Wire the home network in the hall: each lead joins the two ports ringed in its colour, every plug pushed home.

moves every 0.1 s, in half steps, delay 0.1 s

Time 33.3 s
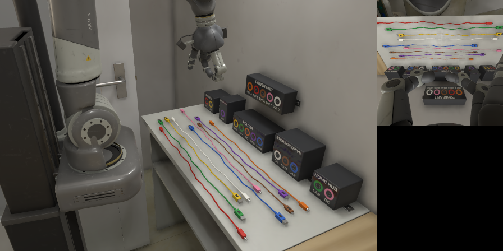C527 R521581491516598507470499595026t500475657i530624657m500524660r470624657e441484422

R547542453509562500500
R546544451511570500500
R543542454512572499500
R541538457512572499500
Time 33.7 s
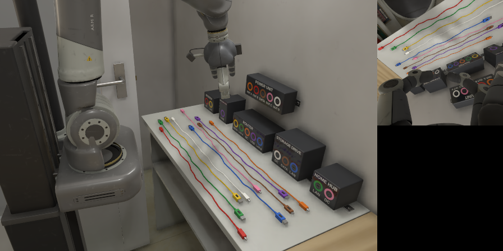C527 R532591481519598505521491597029t500473658i530624657m500525660r470624657e445485423

R540536459512572499500
R538536460510572498500
R537534462511574496500
R534532465513574495500
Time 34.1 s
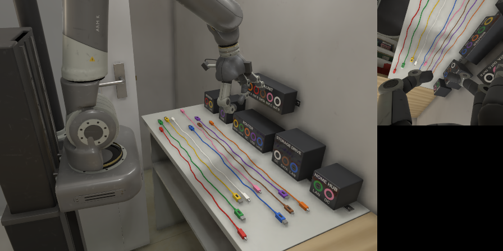C527 R541599472522598502570483570029t500473658i530624657m500525660r470624657e451485424

R534530465513572495500
R533532466512572497500
R533532466512572497500
R533532466513572495500
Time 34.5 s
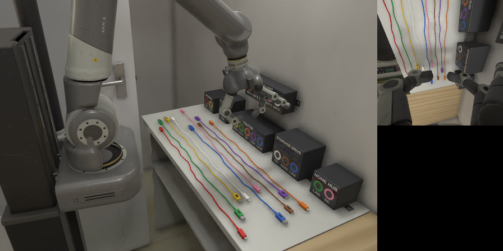C527 R548606464524597498595477520029t500473658i530624657m500525660r470624657e458486425

R531532466514572493500
R530534467514572493500
R530534467514572493500
R530534467512574492500
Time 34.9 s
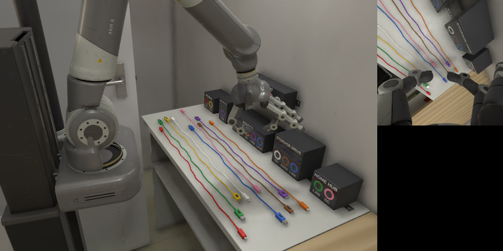C527 R555614456526596495589474463029t500473658i530624657m500525660r470624657e465488427

R530534467512574492500
R532536468515572491500
R533538466514570489500
R533538466514572489500
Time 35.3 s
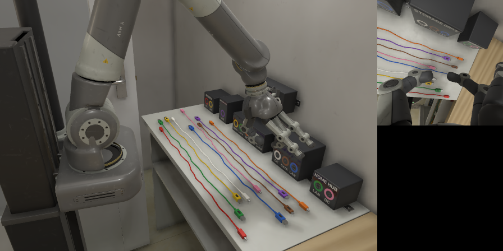C527 R562622449527596489553476419029t500473658i530624657m500525660r470624657e473491431

R533540466514572489500
R536542464514572489500
R538544460514572489500
R539548458515572487500
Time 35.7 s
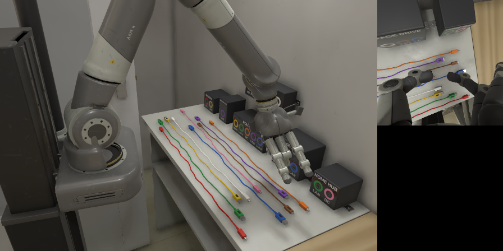C527 R570631441527595484500484401029t500473658i530624657m500525660r470624657e482496437

R543550458513570486500
R541548457510560487500
R540544461509548489500
R529534469505530494500
